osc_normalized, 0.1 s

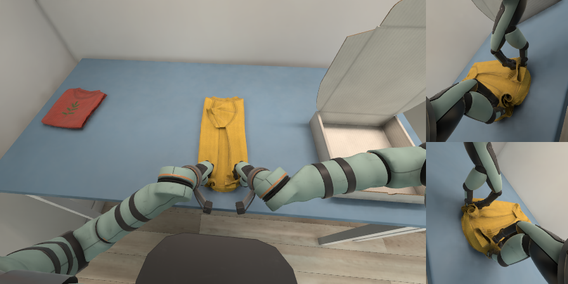R 352 -55 20, 1 1 -100, 90 44 1, 3, tips 15 33 103, 21 48 105, 3 48 104. L 345 53 20, 1 -1 -100, -93 38 -1, 0, tips 13 -36 103, 14 -49 105, 3 -47 104. Base. Head 5 50. Camera 124 6 572, 55 6 -83, 9 -100 -1

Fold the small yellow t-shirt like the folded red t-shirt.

[0.003, -0.008, 0.066, 0.015, -0.022, 0.000, 1.00, 0.000, 0.000, 0.000, 0.000, 0.000, 0.000, 0.000, 0.000, 0.000, 0.004, 0.008, 0.063, -0.010, -0.024, -0.007, 1.00, 0.000, 0.000, 0.000, 0.000, 0.000, 0.000, 0.000, 0.000, 0.000, 0.000, 0.000, 0.000, 0.000, 0.000]
